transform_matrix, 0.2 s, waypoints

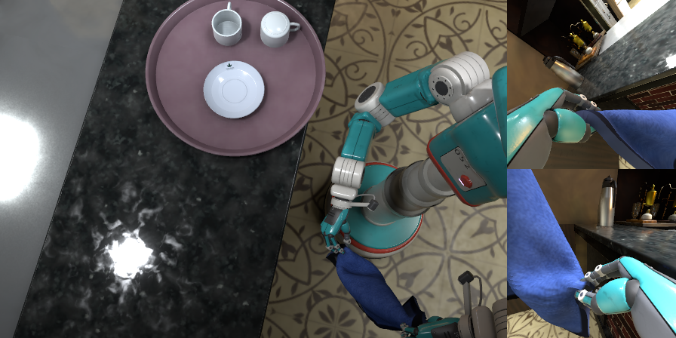R 363 9 988, 8 83 -55, 98 4 20, 5, tips 10 21 82, 14 36 83, 3 37 82, -8 30 80, -18 32 72. L 379 154 1209, 18 -16 -97, -97 15 -20, 2, tips 9 -28 81, 13 -39 83, 2 -39 83, -8 -33 80, -19 -35 72. Camera 544 -55 1995, -11 -18 -98, -85 52 0
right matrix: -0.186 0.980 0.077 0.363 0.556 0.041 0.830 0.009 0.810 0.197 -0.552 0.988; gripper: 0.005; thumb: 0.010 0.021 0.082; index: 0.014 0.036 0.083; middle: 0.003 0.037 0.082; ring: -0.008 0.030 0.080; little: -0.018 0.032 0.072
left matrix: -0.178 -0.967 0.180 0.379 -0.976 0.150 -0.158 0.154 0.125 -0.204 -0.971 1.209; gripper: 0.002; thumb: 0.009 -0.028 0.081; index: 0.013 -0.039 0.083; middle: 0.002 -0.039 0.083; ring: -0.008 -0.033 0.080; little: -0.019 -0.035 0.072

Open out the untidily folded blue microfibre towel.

right matrix: -0.165 0.986 -0.011 0.368 0.490 0.092 0.867 0.044 0.856 0.137 -0.499 0.958; gripper: 0.000; thumb: 0.011 0.036 0.076; index: 0.013 0.027 0.080; middle: 0.003 0.034 0.081
left matrix: -0.148 -0.951 0.270 0.379 -0.986 0.164 0.034 0.154 -0.077 -0.261 -0.962 1.209; gripper: 0.000; thumb: 0.011 -0.038 0.077; index: 0.014 -0.032 0.081; middle: 0.003 -0.034 0.081; little: -0.018 -0.037 0.072
